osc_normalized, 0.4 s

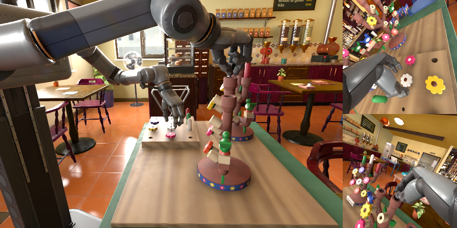R 755 99 324, 9 55 -83, 65 60 46, 0, tips 15 40 123, 24 50 125, 6 50 124, -13 42 61. L 498 285 83, 1 2 -100, -88 47 0, 58, tips 17 -9 124, 27 -84 125, 6 -84 125, -13 -40 67. Base. Camera 824 -409 369, -41 86 -31, 91 42 -2

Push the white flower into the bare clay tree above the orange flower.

[0.000, 0.000, 0.000, 0.000, 0.000, 0.000, 1.00, 0.000, 0.000, 0.000, 0.000, 0.000, 0.000, 0.000, 0.000, 0.000, 0.000, 0.000, 0.000, -0.007, -0.003, -0.117, 0.000, 0.000, 0.000, 0.12, 0.000, -0.029, 0.000, -0.002, 0.037, 0.000, 0.000, 0.037, 0.000, 0.000, 0.000, 0.000, 0.000, 0.000, 0.000]
